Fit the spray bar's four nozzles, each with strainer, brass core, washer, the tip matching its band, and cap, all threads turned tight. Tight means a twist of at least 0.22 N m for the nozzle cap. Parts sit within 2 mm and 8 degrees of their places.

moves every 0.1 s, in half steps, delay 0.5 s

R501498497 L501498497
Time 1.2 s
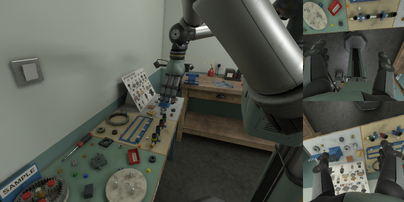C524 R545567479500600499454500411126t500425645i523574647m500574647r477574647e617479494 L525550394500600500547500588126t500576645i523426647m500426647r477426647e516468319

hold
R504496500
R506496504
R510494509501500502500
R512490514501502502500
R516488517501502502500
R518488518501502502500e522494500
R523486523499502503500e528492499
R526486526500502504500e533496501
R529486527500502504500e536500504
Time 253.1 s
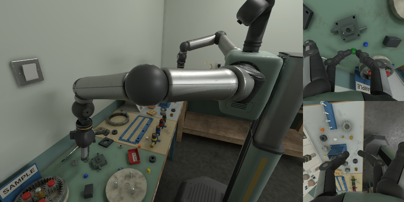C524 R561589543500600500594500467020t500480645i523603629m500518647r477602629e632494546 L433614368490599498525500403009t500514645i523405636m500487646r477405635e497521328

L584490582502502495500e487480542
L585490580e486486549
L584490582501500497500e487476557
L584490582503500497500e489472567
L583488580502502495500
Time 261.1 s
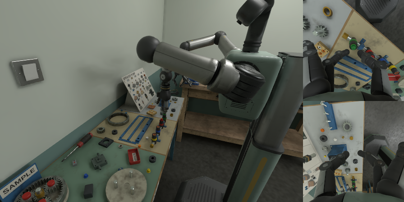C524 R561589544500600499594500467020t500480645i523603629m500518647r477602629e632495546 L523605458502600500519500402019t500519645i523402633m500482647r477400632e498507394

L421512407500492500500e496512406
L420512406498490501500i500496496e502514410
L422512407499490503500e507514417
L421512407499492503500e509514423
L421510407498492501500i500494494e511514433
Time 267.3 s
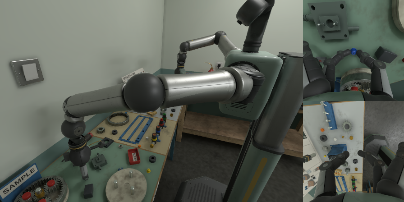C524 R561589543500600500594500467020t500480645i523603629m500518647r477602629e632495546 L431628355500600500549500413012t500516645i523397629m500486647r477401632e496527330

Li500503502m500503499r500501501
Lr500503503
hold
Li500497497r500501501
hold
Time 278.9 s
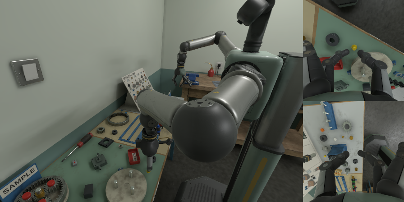C524 R561589543500600500594500467020t500480645i523603629m500518647r477602629e632494546 L498622362500600500506500400020t500519645i523400631m500482647r477402633e520529297

L504510498
L504510498
L502510499
L502506499
L502504499
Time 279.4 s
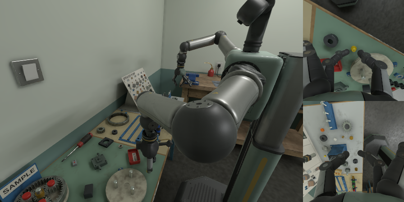C524 R561589543500600500594500467020t500480645i523603629m500518647r477602629e632494546 L498624362500600500507500400020t500519645i523400631m500482647r477402633e521529297

L502502499
L502502499
L502502499
L502502499
L502502499
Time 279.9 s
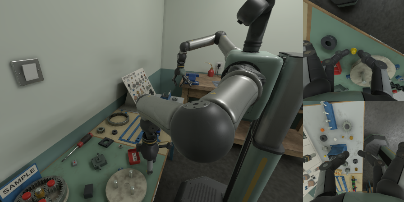C524 R561589543500600500594500467020t500480645i523603629m500518647r477602629e632494546 L499627362500600500506500400020t500519645i523400631m500482647r477402633e520530297

L502502499
L502498499
hold
hold
hold
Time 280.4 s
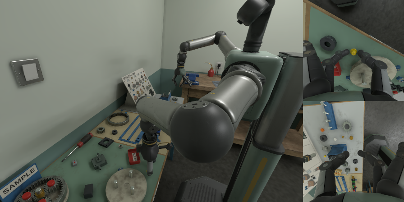C524 R561589543500600500594500467020t500480645i523603629m500518647r477602629e632494546 L499628362500600500506500400020t500519645i523400631m500482647r477402633e520530297

hold
hold
L500498500
hold
L500498500
L500498500
hold
hold
L502500499
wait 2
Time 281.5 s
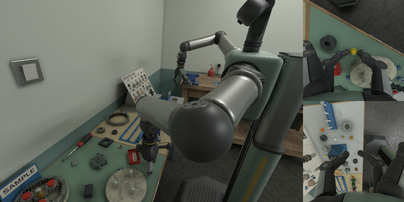C524 R561589543500600500594500467020t500480645i523603629m500518647r477602629e632494546 L498628362500600500506500400020t500519645i523400631m500482647r477402633e520530297

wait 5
Lt500496500i500498498m500504500r500496496
Lt500495500m500505500
Lt500495500m500505500
Lt500495500i500497497m500505500
Lt500495500m500505500
Lt500499500m500501500
Lt500498499i500498498m500504498r500497497
Li500499499r500498498
Lt500496499m500505498r500498499
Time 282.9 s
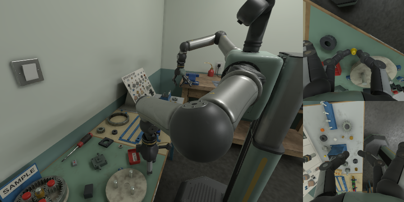C524 R561589543500600500594500467020t500480645i523603629m500518647r477602629e632494546 L498628362500600500506500400012t500516645i523401632m500486647r477402633e520530297

Li500499499
hold
hold
Re494490502 L502488499t500497499i500499499r500502501e497484503
L503474501
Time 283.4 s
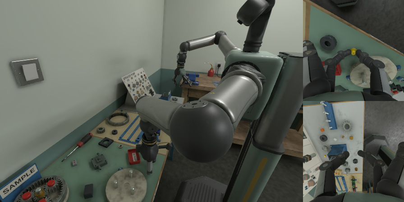C524 R561589543500600500594500467020t500480645i523603629m500518647r477602629e632494546 L498628362500600500506500400009t500514645i523402633m500487647r477403634e520530297

L504454516501498497500r500503502
L507438532501494493500
L509432559501490491500
L512438582500490489500
L515446598502490488500
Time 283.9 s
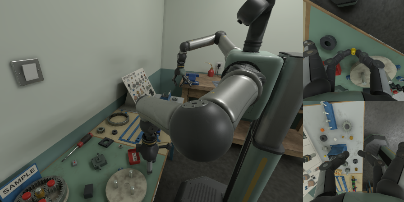C524 R561589543500600499594500467020t500480645i523603629m500518647r477602629e631494547 L498627362500600500506500400009t500514645i523404635m500487647r477401633e520529297

L517456603502490488500e438446591
L520468600501492491500e446440594
L518474596501494493500
L519490583
L515506563
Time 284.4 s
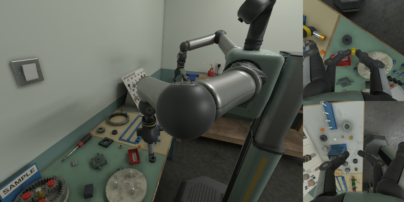C524 R561589543500600500594500467020t500480645i523603629m500518647r477602629e631493547 L500612374506600501512500401009t500514645i523405636m500487647r477404634e512522305

L511516537
L508518514
L503512501
hold
hold
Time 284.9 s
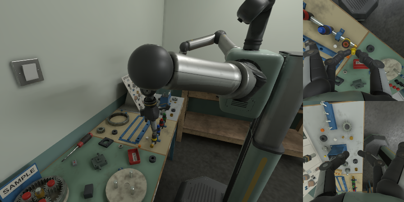C524 R561589543500600500594500467020t500480645i523603629m500518647r477602629e631493547 L505604401514599502519499402009t500514645i523405636m500487647r477404635e498510329

hold
hold
hold
hold
hold
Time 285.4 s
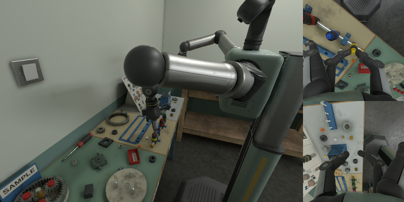C524 R561589543500600500594500467020t500480645i523603629m500518647r477602629e631493547 L506608406514599502519500402009t500514645i523405636m500487647r477404635e496512335

L501500497503498501500
L500504496507498501500
L500508494
L500510496503500501500
L502508499
L502504499
L502502499
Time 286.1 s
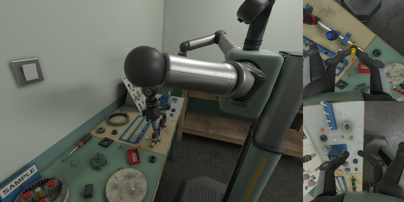C524 R561589543500600499594500467020t500480645i523603629m500518647r477602629e631493547 L506608406513599504519501402009t500514645i523405636m500487647r477404635e496512334

L501502497
L501502497
L501504497
L502498499
hold
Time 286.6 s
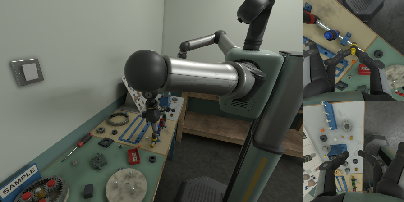C524 R561589543500600499594500467020t500480645i523603629m500518647r477602629e631493547 L506610405513599506519503402009t500514645i523405636m500487647r477404635e496514332

hold
L501500497
hold
hold
hold
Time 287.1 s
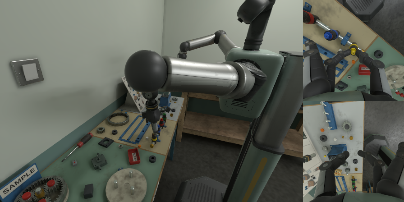C524 R561589543500600499594500467020t500480645i523603629m500518647r477602629e631493547 L506610405513599506519504402009t500514645i523405636m500487647r477404635e496514331

L499500498
L497500497
hold
L499500498
Li500497498m500503499
Lt500499500i500499499m500501500
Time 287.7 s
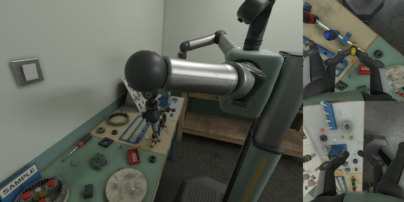C524 R561589543500600499594500467020t500480645i523603629m500518647r477602629e631493547 L506610405513599506519504402009t500514645i523405636m500487647r477404635e496514331

Lt500501500i500499500m500499500
Li500501501
Lt500501500m500499500
Lt500502500m500499500
Lt500504500m500497500
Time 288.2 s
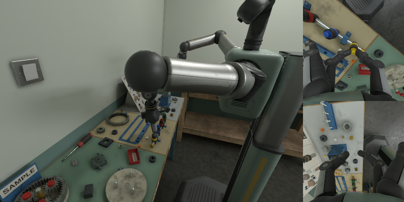C524 R561589543500600499594500467020t500480645i523603629m500518647r477602629e631493547 L505610405513599506520504402009t500514645i523405636m500487647r477404635e496514331

Lt500506500i500498498m500496500r500498498
Lt500504500i500495496m500497500r500496497
Lr500495496
Li500496497r500495496
Lt500500499i500496496
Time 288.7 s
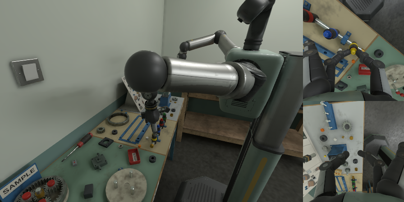C524 R561589543500600499594500467020t500480645i523603629m500518647r477602629e631493547 L505611405513599506520503402012t500515646i523405636m500485647r477404635e496514331

Li500496497
hold
Lr500499499
hold
hold
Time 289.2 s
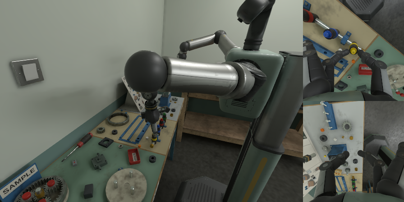C524 R561589543500600499594500467020t500480645i523603629m500518647r477602629e631493547 L505611405513599506519503402020t500520646i523401633m500482647r477399631e496514331

Rt500498501i500499501m500503501r500499501
Rt500484505i500492506m500516504r500492506
Rt500464506i500482513m500531505r500482513
Rt500454502i500475516m500546501r500475516
Rt500458496i500478512m500539497r500478512
Rt500472494m500528495
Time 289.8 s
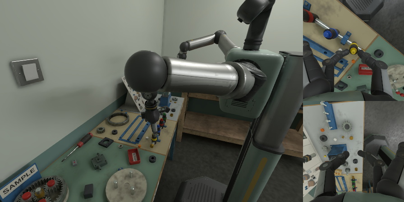C524 R561589543500600499594500467020t500480645i523603629m500518647r477602629e631493547 L505611405513599506519503402020t500519645i523398630m500482647r477398629e496514331

Rt500483495i500493503m500514496
Rm500507498r500498501
hold
hold
R499500492500496500500t500503499i500496500m500497499r500495500 L499482498
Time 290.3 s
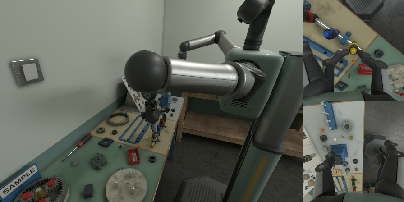C524 R561589543500600499594500467109t500437649i523578645m500564650r477578645e631493547 L505611405513599506519503402020t500519645i523398629m500482647r477398629e496514331

R496502486500490500500t500507500i500492500m500493500r500492500e491508504 L493464494500502500500
R495502478500486500500t500510500i500490500m500490500r500490500e487514505 L476450484498510505500
R491504469500480500500t500510500i500489500m500490500r500490500e484508502 L456442473497518508500e514460488
R490506461500474500500t500509500i500489500m500489500r500489500 L436446461496522510500e518456482
R487508453500470500500t500507500i500489500m500489500r500489500 L424456452496522512500e519468479
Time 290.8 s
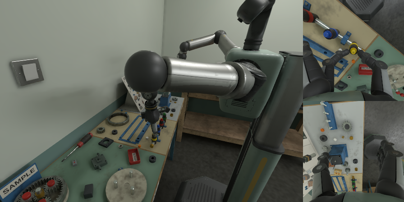C524 R561589543500600499595500468126t500425645i523574647m500573647r477574646e631493547 L505610405513599506519503402020t500519645i523398629m500482647r477398629e496514331

R483510449500466500500t500506500i500489500m500489500r500489500 L420464449496522512500e517480482
R482510445500462500500t500506500i500489500m500489500r500489500 L425470451496520510500e515476485
R483510444500460500500t500507499i500489500m500489500r500489500 L437476459497512508500e512478493
R483512444500462500500t500508499i500488500m500489500r500488500e461512499 L450480469499506503500
R484516446498462501500t500508499i500488500m500489500r500488500 L467486477
